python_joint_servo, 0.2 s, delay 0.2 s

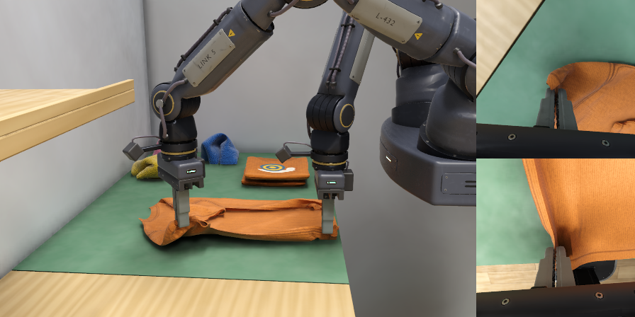R joints -62 75 -15 96 7 26 48, 304 149 816, 0 0 -100, 4 -100 0, 2. L joints 9 60 8 75 -37 50 56, 575 222 851, 0 0 -100, 58 -82 0, 3. Torso joints 586. Base. Camera 355 1081 1192, 13 -96 -25, -99 -12 -2
right.servo_j([-1.091, 1.309, -0.254, 1.677, 0.120, 0.460, 0.831])
right.gripper.move(0.002)
left.servo_j([0.159, 1.054, 0.141, 1.303, -0.641, 0.864, 0.969])
left.gripper.move(0.003)
torso.move(0.586)
base.move(0.000, 0.000, 0.000)

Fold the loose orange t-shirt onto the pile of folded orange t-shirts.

right.servo_j([-1.070, 1.259, -0.251, 1.737, 0.113, 0.434, 0.807])
right.gripper.move(0.000)
left.servo_j([0.089, 1.028, 0.180, 1.308, -0.673, 0.937, 0.844])
left.gripper.move(0.000)
